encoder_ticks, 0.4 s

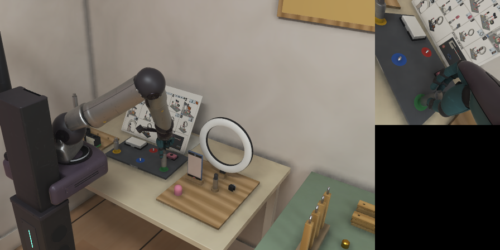R joints 63 57 46 115 -18 7 -56, 474 -78 838, -1 0 -100, 81 59 -1, 17, tips 17 30 125, 24 60 125, 6 63 125, -10 41 66, -21 39 60. Torso joints 704. Base. Camera -679 -1016 1781, 72 50 -47, 58 -81 2
2769,2692,2572,3358,1841,2128,1416,17,17,30,125,24,60,125,6,63,125,-10,41,66,-21,39,60,704,0,0,2048

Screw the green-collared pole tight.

2726,2650,2519,3393,1911,2025,1477,2,17,48,119,23,53,123,6,57,123,-10,41,63,-21,39,57,704,0,0,2048
